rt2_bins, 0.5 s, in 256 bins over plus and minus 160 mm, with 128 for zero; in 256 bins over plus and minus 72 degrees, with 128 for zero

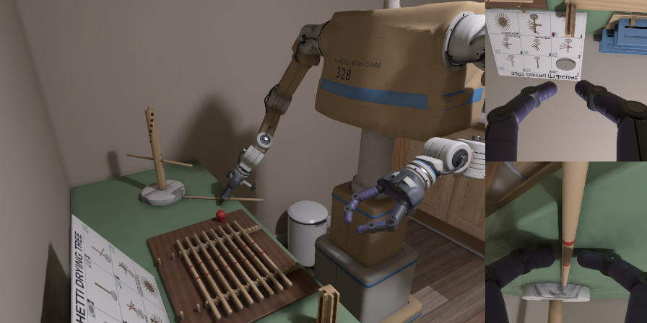R 354 -438 3, 46 -36 -81, 62 79 0, 20, tips 0 -19 130, 0 18 130. L 359 256 284, 89 -11 -44, 7 99 -11, 18, tips 0 17 146, 0 -17 146. Base. Camera 792 621 654, -42 -82 -39, -88 48 -5

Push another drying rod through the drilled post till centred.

0 128 128 127 128 127 128 214 128 128 128 128 128 128 128 128 128 128 128 128 218 128 128 128 128 128 128 128 128 128
